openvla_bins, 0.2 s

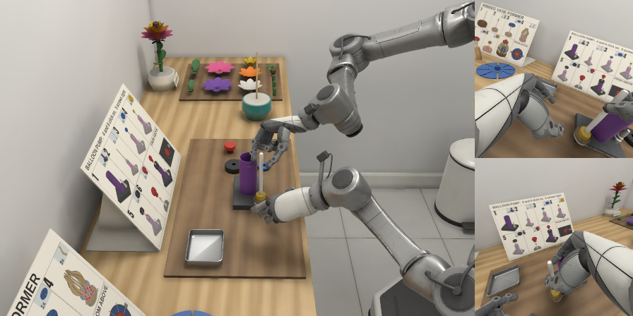R 64 5 1265, -41 91 5, -75 -37 55, 17, tips 15 28 134, 17 74 135, 7 47 78, -11 44 70. L 73 119 1230, -39 16 91, 85 -32 42, 31, tips 13 -18 134, 17 -83 136, 6 -47 80, -11 -43 71. Base. Camera 906, -2 -82 -58

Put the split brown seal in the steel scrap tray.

133 114 125 128 128 128 42 128 128 128 128 128 128 128 128 128 128 128 129 128 128 128 128 128 128 77 128 128 128 128 128 128 128 128 128 128 128 128 128 128 128
